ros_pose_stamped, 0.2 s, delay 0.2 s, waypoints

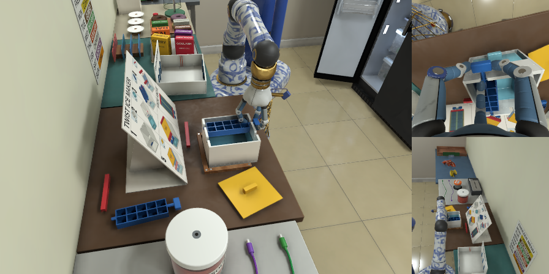R 456 372 91, 3 -4 -100, 99 15 3, 38, tips 0 -27 145, 26 14 146, -21 13 145. Base. Camera 1135 742 731, -55 -47 -69, -65 76 -1
pose: {position: {x: 0.4561, y: 0.3723, z: 0.0911}, orientation: {x: 0.652, y: 0.758, z: -0.004, w: 0.024}}
gripper: {position: 0.0381}
thumb: {thumb_x: 0.0000, thumb_y: -0.0266, thumb_z: 0.1452}
index: {index_x: 0.0261, index_y: 0.0144, index_z: 0.1457}
middle: {middle_x: -0.0210, middle_y: 0.0132, middle_z: 0.1452}
base: {forward: 0.0000, left: 0.0000, turn_left: 0.000}

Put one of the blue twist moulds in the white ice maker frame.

pose: {position: {x: 0.4560, y: 0.3725, z: 0.0918}, orientation: {x: 0.651, y: 0.759, z: -0.006, w: 0.026}}
gripper: {position: 0.0390}
thumb: {thumb_x: 0.0000, thumb_y: -0.0273, thumb_z: 0.1451}
index: {index_x: 0.0271, index_y: 0.0144, index_z: 0.1457}
middle: {middle_x: -0.0220, middle_y: 0.0142, middle_z: 0.1452}
base: {forward: 0.0001, left: 0.0003, turn_left: 0.000}
